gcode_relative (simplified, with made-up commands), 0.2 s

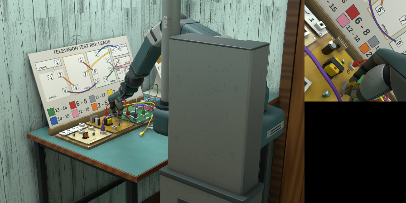R 254 697 52, 19 8 -98, 6 99 9, 2, tips 15 35 124, 16 58 126, 6 45 62. Base. Camera -1022 -555 698, 73 61 -31, 64 -77 0

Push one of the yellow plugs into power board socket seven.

G91 G1 X-1.3 Y1.2 Z-1.1 A0.3 B0.9 C-0.8 S0.0
